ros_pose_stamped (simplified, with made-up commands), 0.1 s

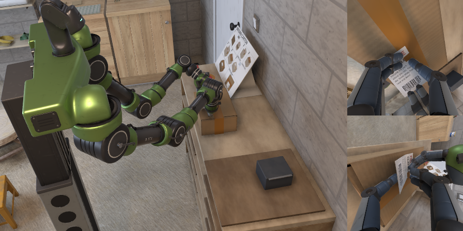R 608 335 145, 15 77 -61, 12 60 79, 22, tips 0 -21 146, 12 18 146, -12 19 146. L 641 402 124, 23 -25 -94, 62 -71 34, 12, tips 0 16 145, 12 -13 146, -12 -13 146. Base. Camera 112 -995 1193, 18 77 -61, 95 -29 -8
right_pose: {position: {x: 0.6083, y: 0.3349, z: 0.1445}, orientation: {x: 0.087, y: 0.894, z: 0.437, w: 0.042}}
right_gripper: {position: 0.0222}
right_thumb: {thumb_x: 0.0000, thumb_y: -0.0206, thumb_z: 0.1457}
right_index: {index_x: 0.0115, index_y: 0.0184, index_z: 0.1461}
right_middle: {middle_x: -0.0115, middle_y: 0.0190, middle_z: 0.1464}
left_pose: {position: {x: 0.6410, y: 0.4017, z: 0.1239}, orientation: {x: 0.922, y: 0.346, z: 0.063, w: 0.161}}
left_gripper: {position: 0.0115}
left_thumb: {thumb_x: 0.0000, thumb_y: 0.0160, thumb_z: 0.1454}
left_index: {index_x: 0.0115, index_y: -0.0128, index_z: 0.1461}
left_middle: {middle_x: -0.0115, middle_y: -0.0125, middle_z: 0.1460}
base: {forward: 0.0000, left: 0.0000, turn_left: 0.000}

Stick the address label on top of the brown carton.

right_pose: {position: {x: 0.6087, y: 0.3321, z: 0.1444}, orientation: {x: 0.087, y: 0.895, z: 0.436, w: 0.042}}
right_gripper: {position: 0.0217}
right_thumb: {thumb_x: 0.0000, thumb_y: -0.0200, thumb_z: 0.1453}
right_index: {index_x: 0.0115, index_y: 0.0185, index_z: 0.1461}
right_middle: {middle_x: -0.0115, middle_y: 0.0191, middle_z: 0.1464}
left_pose: {position: {x: 0.6404, y: 0.4005, z: 0.1166}, orientation: {x: 0.922, y: 0.346, z: 0.060, w: 0.162}}
left_gripper: {position: 0.0218}
left_thumb: {thumb_x: 0.0000, thumb_y: 0.0164, thumb_z: 0.1456}
left_index: {index_x: 0.0115, index_y: -0.0228, index_z: 0.1500}
left_middle: {middle_x: -0.0115, middle_y: -0.0234, middle_z: 0.1499}
base: {forward: 0.0000, left: 0.0001, turn_left: 0.000}
